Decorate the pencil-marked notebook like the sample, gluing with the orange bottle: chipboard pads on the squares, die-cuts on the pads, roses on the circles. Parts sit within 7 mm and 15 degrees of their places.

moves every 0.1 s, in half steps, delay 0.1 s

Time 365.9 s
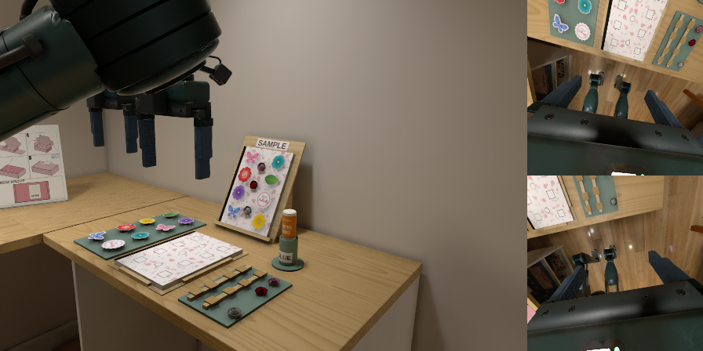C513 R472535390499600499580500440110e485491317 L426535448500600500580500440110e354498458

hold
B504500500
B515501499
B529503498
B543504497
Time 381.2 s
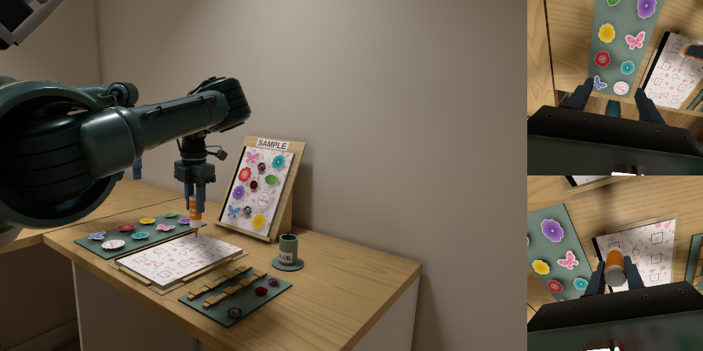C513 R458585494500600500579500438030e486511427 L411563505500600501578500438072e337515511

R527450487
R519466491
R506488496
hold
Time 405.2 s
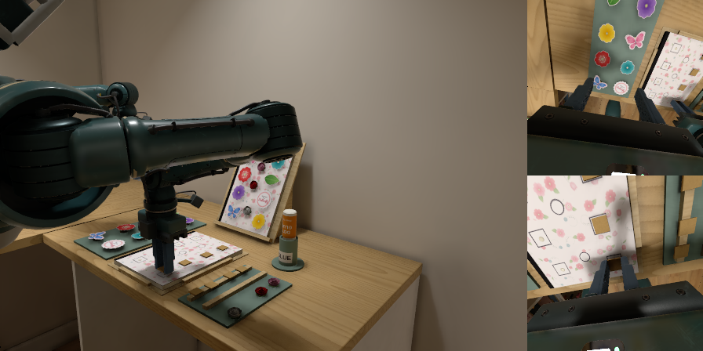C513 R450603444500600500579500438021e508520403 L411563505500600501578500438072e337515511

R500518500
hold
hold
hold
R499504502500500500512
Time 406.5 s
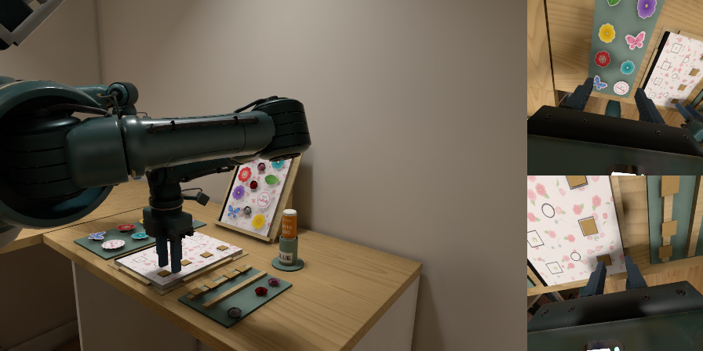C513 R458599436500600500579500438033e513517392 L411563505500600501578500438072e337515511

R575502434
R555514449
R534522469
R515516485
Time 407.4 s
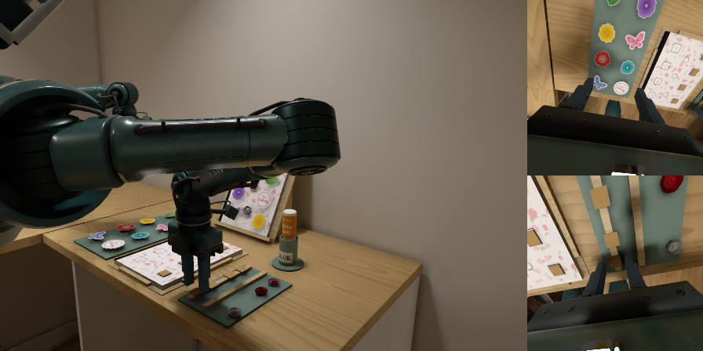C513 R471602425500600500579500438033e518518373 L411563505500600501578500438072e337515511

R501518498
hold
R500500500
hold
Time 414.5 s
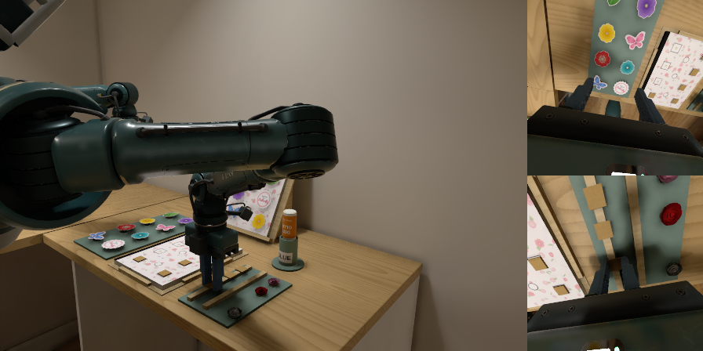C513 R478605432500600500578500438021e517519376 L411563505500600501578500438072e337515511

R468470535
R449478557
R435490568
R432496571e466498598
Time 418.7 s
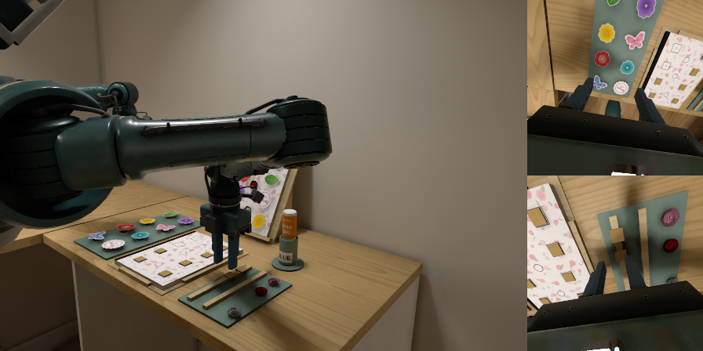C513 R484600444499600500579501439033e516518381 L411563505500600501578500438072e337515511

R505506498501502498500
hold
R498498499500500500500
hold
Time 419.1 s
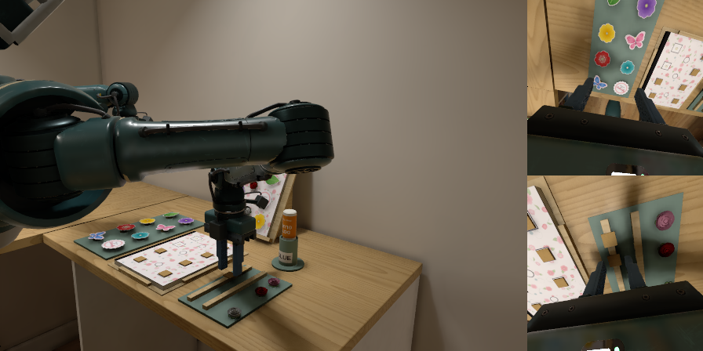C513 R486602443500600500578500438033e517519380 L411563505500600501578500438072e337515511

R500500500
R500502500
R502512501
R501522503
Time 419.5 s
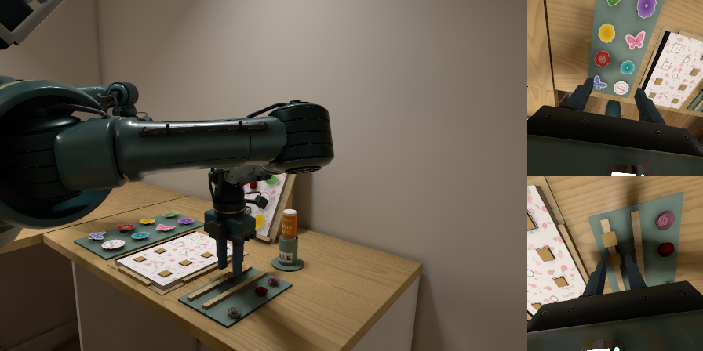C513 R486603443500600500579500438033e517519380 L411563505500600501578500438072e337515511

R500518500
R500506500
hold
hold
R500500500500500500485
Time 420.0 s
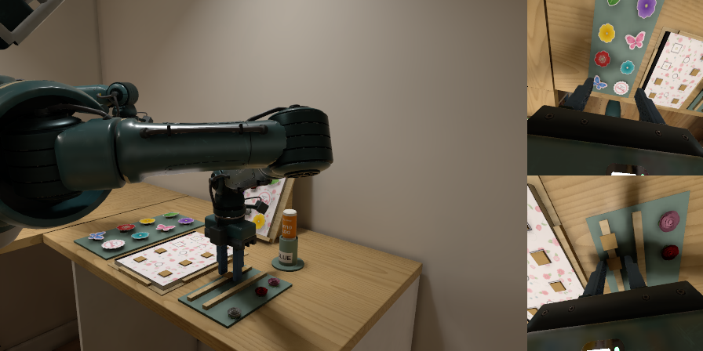C513 R486605443500600500579500438033e517521380 L411563505500600501578500438072e337515511

hold
hold
hold
hold
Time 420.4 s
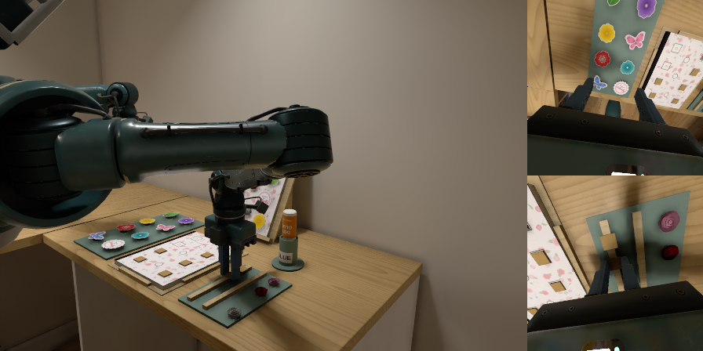C513 R486605443500600500579500438021e517521380 L411563505500600501578500438072e337515511

hold
R496490505
R488472513
R471464534
R445474560
R429488579e465494600
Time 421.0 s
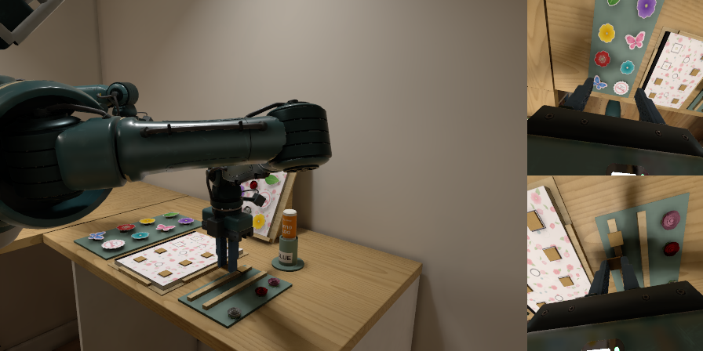C513 R483601446500600500579500438021e516519383 L411563505500600501578500438072e337515511

R421496586
R423498587
R422500585
R422502585
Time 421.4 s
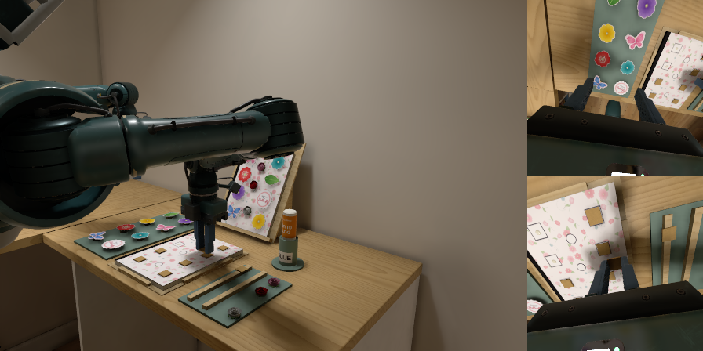C513 R468599464500600500579500438021e507519405 L411563505500600501578500438072e337515511

R425502584
R436508571
R453518550
R476518527
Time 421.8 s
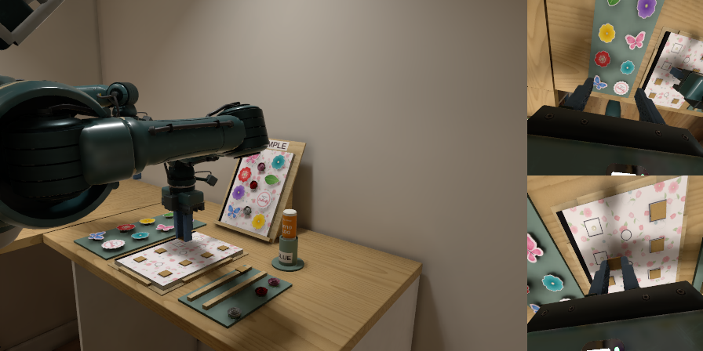C513 R452600481500600499579500438021e493522422 L411563505500600501578500438072e337515511

R492510510
hold
hold
R502500501
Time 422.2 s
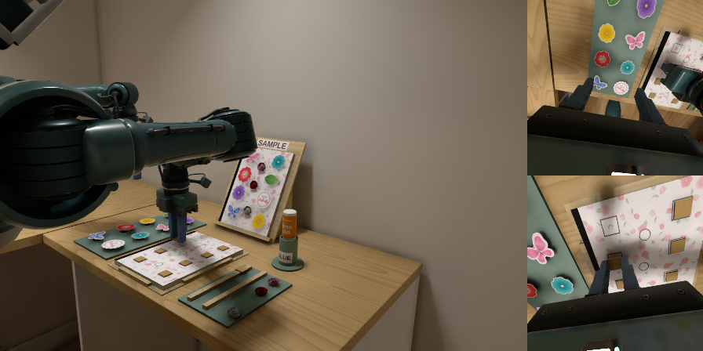C513 R448602484500600500579500438021e489525425 L411563505500600501578500438072e337515511

hold
R502504501
R503512499
R503516497
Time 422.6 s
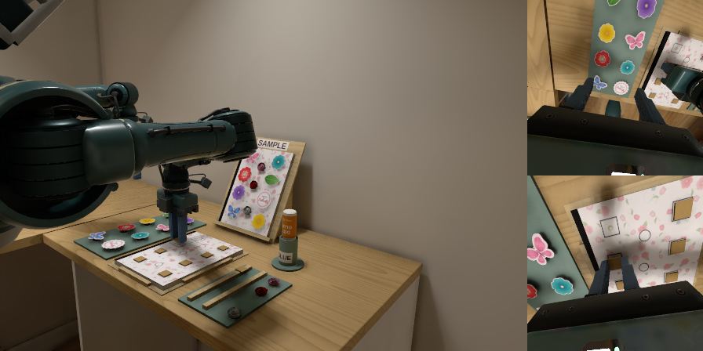C513 R449603484500600500579500438021e490525425 L411563505500600501578500438072e337515511

R501516498
R500510500
R500504500
hold
hold
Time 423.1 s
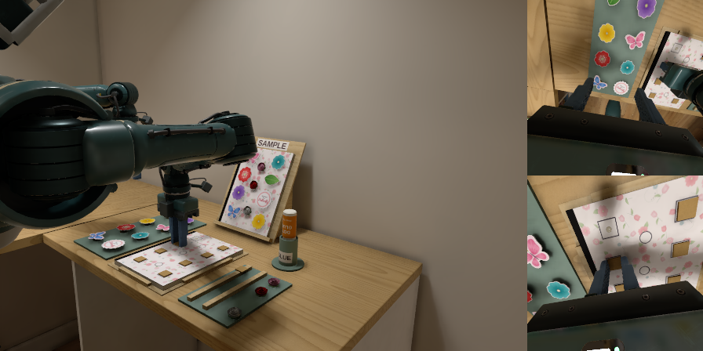C513 R449605484500600500579500438021e489526425 L411563505500600501578500438072e337515511

R500502500500500500512
hold
hold
R503498497
R509482493
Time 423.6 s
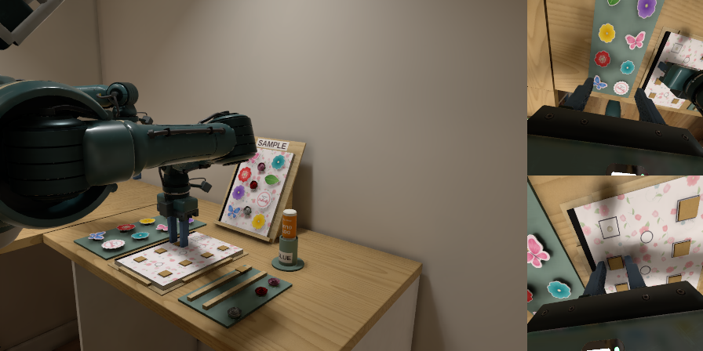C513 R449605484500600500579500438033e490526425 L411563505500600501578500438072e337515511

R519464484
R545464464
R573478444e560472438
R589492431e567476422
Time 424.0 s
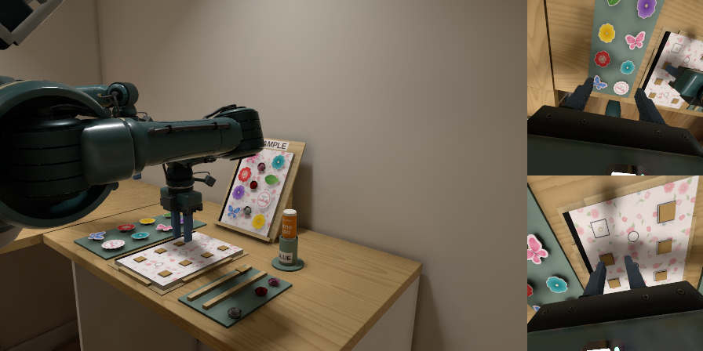C513 R454600480500600500579500438033e495522421 L411563505500600501578500438072e337515511

R592496428
R592500428
R592500430
R590502429
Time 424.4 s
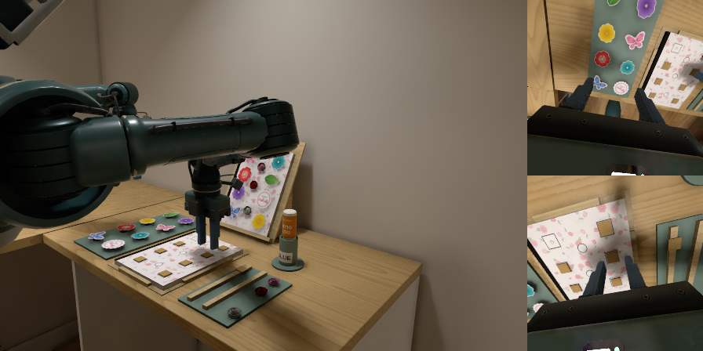C513 R473599465500600500579500438033e508519403 L411563505500600501578500438072e337515511

R586506434
R564516451
R541522469
R519516486
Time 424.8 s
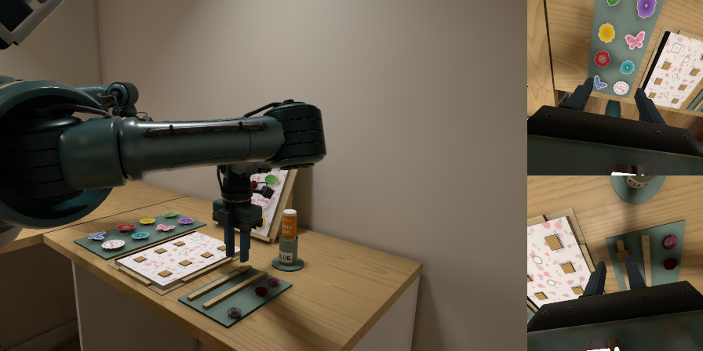C513 R491601451500600500579500438033e516520384 L411563505500600501578500438072e337515511

R506506496
hold
hold
R500500500
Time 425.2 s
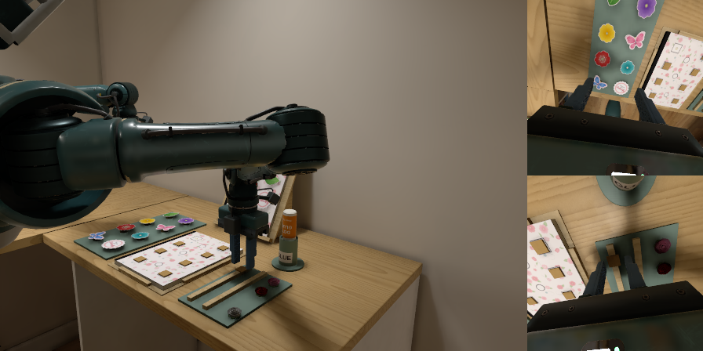C513 R493602450500600500579500438033e516521383 L411563505500600501578500438072e337515511

R500502500
R499512502
R497520501500502500500
R497516501e498498504
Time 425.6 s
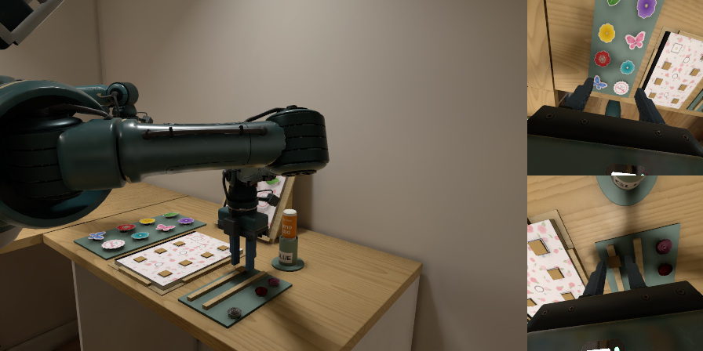C513 R493605450500600500578500438033e516522384 L411563505500600501578500438072e337515511

Re498496504 Le500500500
hold
hold
R500502500500500500486
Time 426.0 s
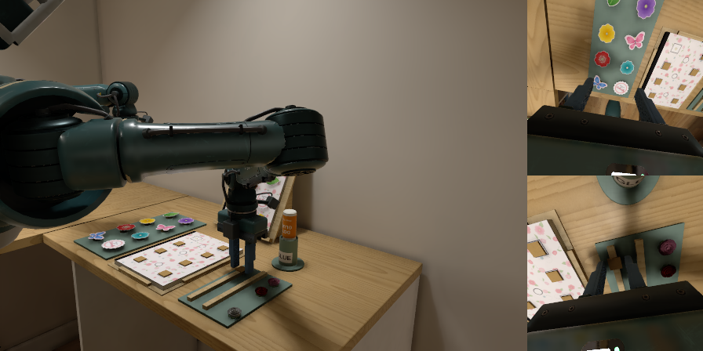C513 R492605450500600500578500438033e516521385 L411563505500600501578500438072e337515511

R500500500
hold
hold
hold
hold
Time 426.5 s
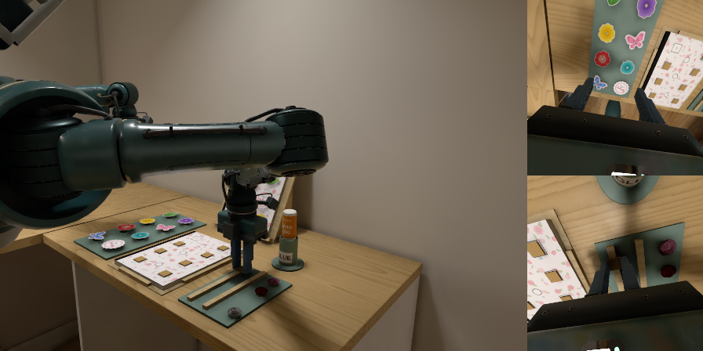C513 R492605450500600500578500438021e516521385 L411563505500600501578500438072e337515511

R499496502
R494480508
R483466521
R462468549
R443482576
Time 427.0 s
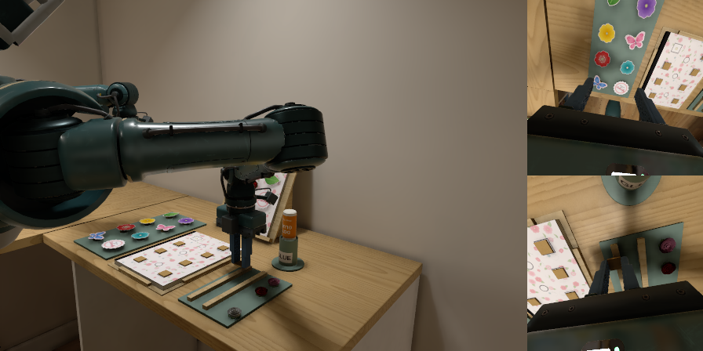C513 R491601452500600500578500438021e515520386 L411563505500600501578500438072e337515511

R430492590
R428498591
R430500592e441504597
R430500592e434508592
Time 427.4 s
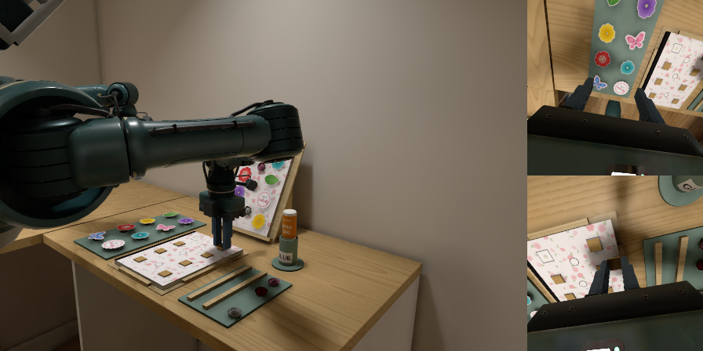C513 R477599470500600500578500438021e507520405 L411563505500600501578500438072e337515511

R430502590e428512585
R435506586502498501500e428520574
R452512565
R470518542
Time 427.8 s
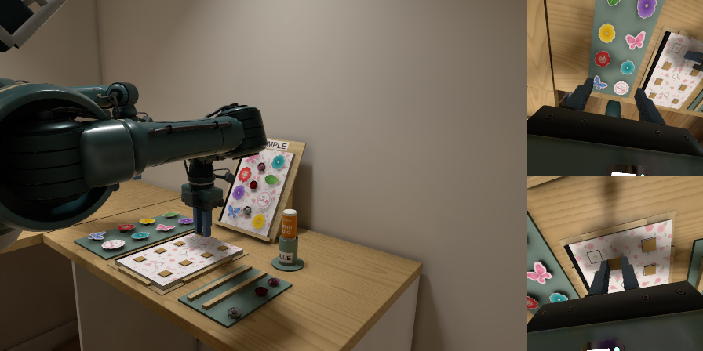C513 R463600489500600500578500438021e492523423 L411563505500600501578500438072e337515511

R488516519
R498506506
hold
R500500500500500500500
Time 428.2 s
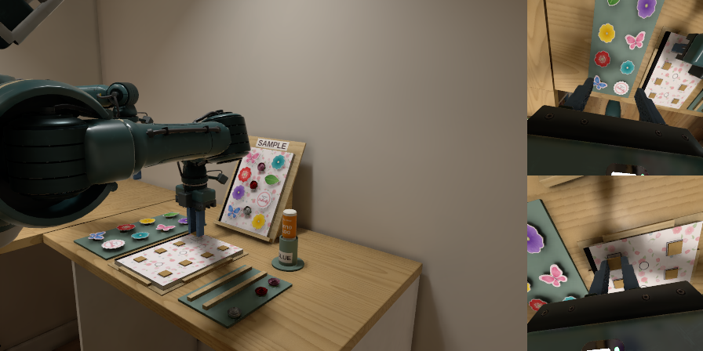C513 R458602495500600500579500438021e486526428 L411563505500600501578500438072e337514511

hold
R500500500
R503502499
R503512499
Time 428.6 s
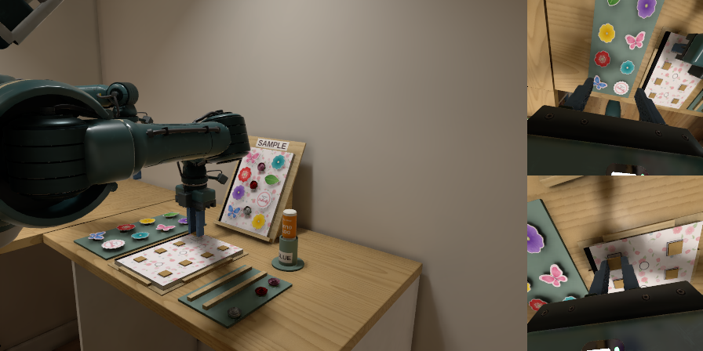C513 R458602495500600500579500438021e486526428 L411563505500600501578500438072e337514511

R502522501
R499518502
hold
hold
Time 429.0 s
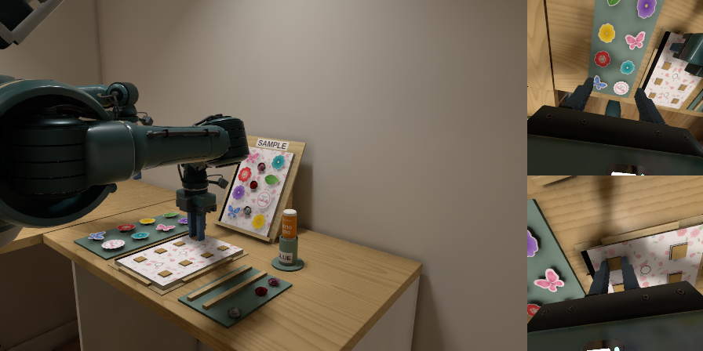C513 R459605495500600500579500438021e486528428 L411563505500600501578500438072e337514511

hold
hold
R500500500500500500537
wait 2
R501496498
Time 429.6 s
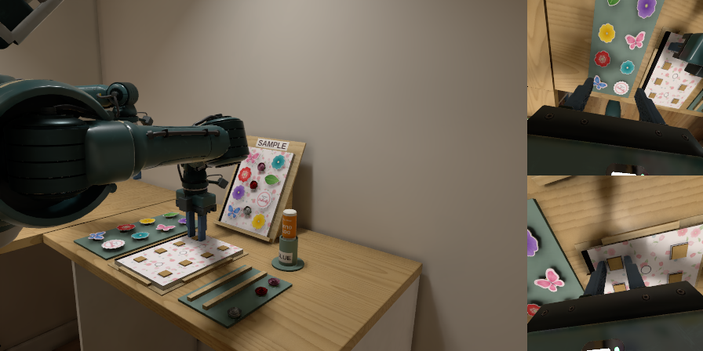C513 R458605495500600500579500438041e486528428 L411563505500600501578500438072e337514511

R503478497
R510458496
R534442486
R559436472
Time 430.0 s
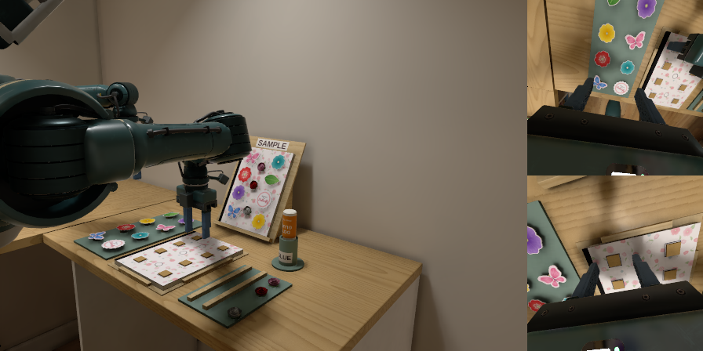C513 R460599494500600500579500438058e489523425 L411563505500600501578500438072e337514511

R577436465
R583440461
R588444460
R588446460
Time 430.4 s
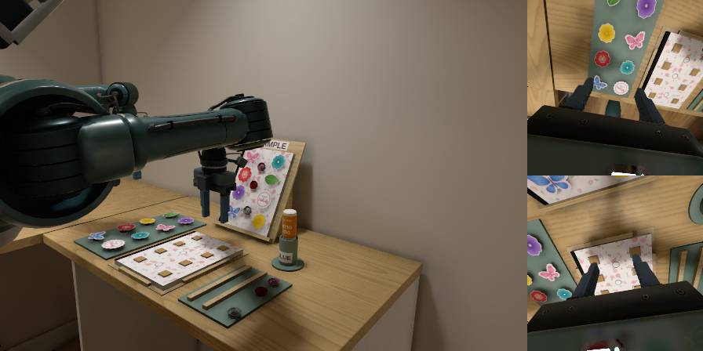C513 R477586487500600500579500438058e500516414 L411563505500600501578500438072e337514511

R588446460
R586446460
R588450459
R591460457e523480449
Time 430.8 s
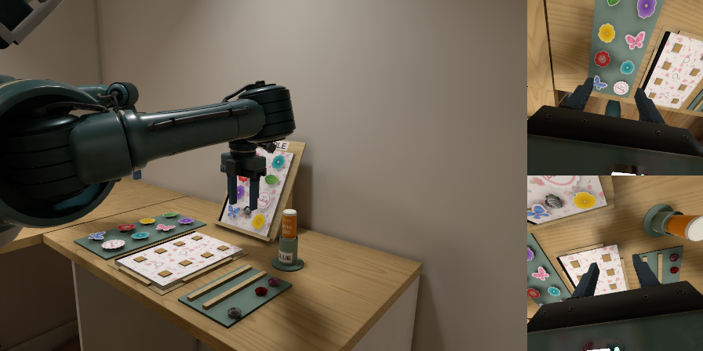C513 R493576479500600500579500438058e506512405 L411563505500600501578500438072e337514511

R595474459
R592486460
R575496466
R553504476
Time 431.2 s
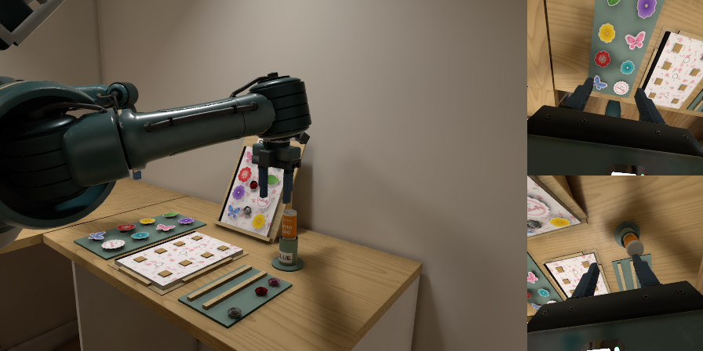C513 R513570471500600500579500438058e511510395 L411563505500600501578500438072e337515511

R526504489
hold
R500500500
hold
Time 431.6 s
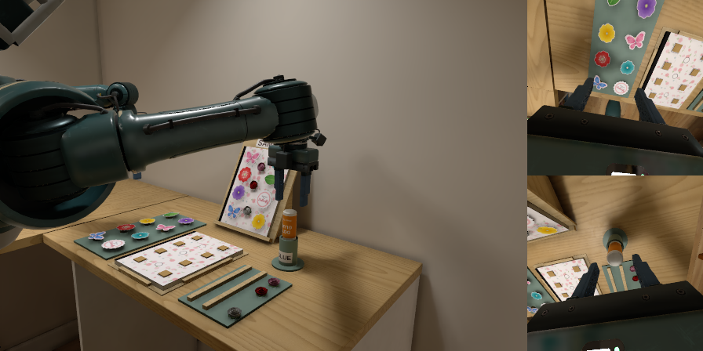C513 R520570467500600500579500438058e512511392 L411563505500600501578500438072e337515511

R500504500
R498518499
R497534497
R497548497
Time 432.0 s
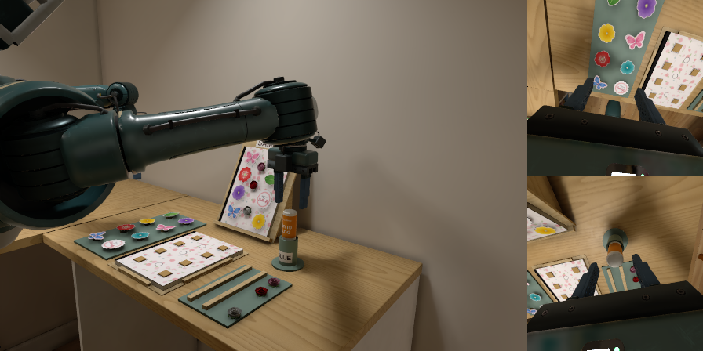C513 R520573467500600500579500438058e512512392 L411563505500600501578500438072e337515511

R498556499
R498552499
R500542500
R500522500
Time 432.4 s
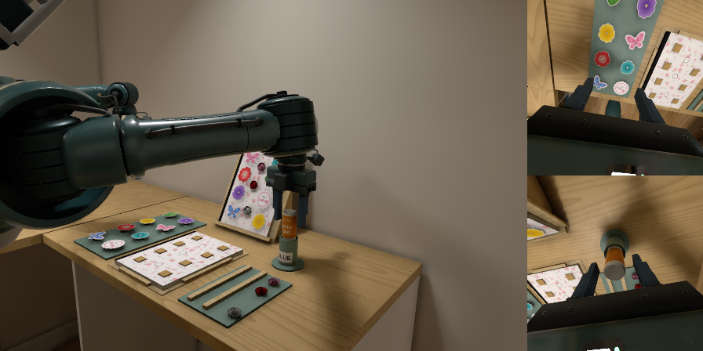C513 R520583467500600500579500438058e513517392 L411563505500600501578500438072e337515511

R500508500
hold
hold
R500500500500500500467
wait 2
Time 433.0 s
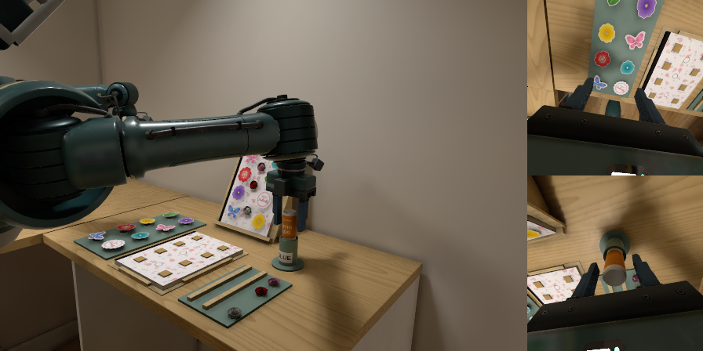C513 R520585467500600500579500438053e513518393 L411563505500600501578500438072e337515511

hold
hold
hold
hold
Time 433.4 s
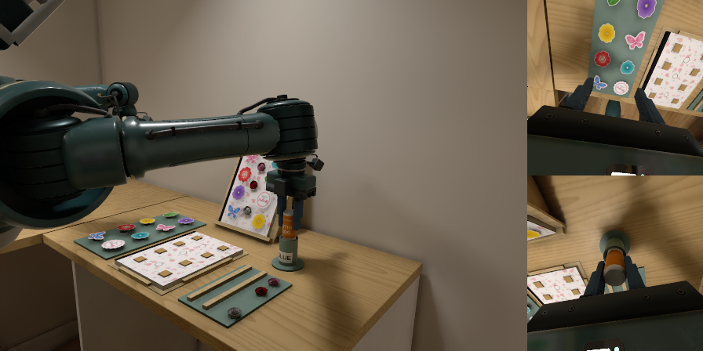C513 R520585467500600500579500438031e513518393 L411563505500600501578500438072e337515511

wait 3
R500488500
R500470500
R498444499
R496420498e496458494
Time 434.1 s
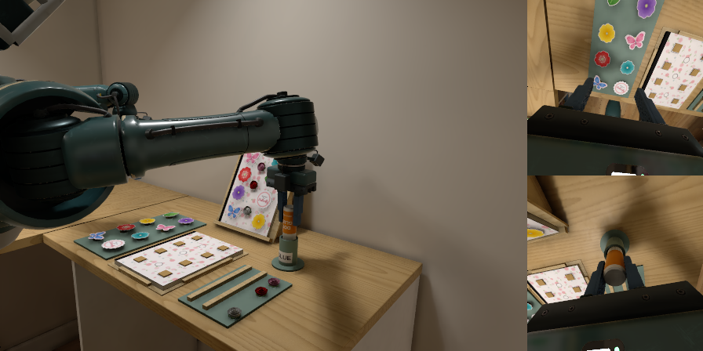C513 R519579467500600500579500438030e513515392 L411563505500600501578500438072e337515511

R478422506
R446450517
R418484525
R406508528
